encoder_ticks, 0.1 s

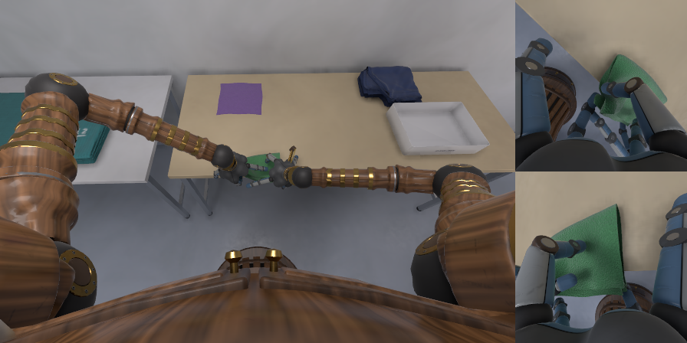R joints 57 60 -133 113 6 -48 -116, 572 -89 811, 52 31 -79, -67 -42 -61, 82, tips 0 -51 179, 140 0 163, 0 51 179, -141 0 162. L joints 30 82 -134 114 38 -51 -66, 550 67 839, 27 -14 -95, 96 9 26, 8, tips 0 14 175, 115 0 177, -1 -14 175, -123 0 175. Torso joints 478. Base. Camera 101 -3 1703, 47 -1 -89, -3 -100 0
2702,2725,540,3335,2119,1500,731,82,0,-51,179,140,0,163,0,51,179,-141,0,162,2390,2980,520,3346,2483,1471,1302,8,0,14,175,115,0,177,-1,-14,175,-123,0,175,478,0,0,2048

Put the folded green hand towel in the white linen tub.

2704,2727,538,3341,2118,1497,732,80,0,-49,179,146,0,157,0,49,179,-146,0,157,2390,2981,520,3346,2484,1472,1301,0,0,11,174,115,0,177,0,-7,171,-129,0,171,478,0,0,2048
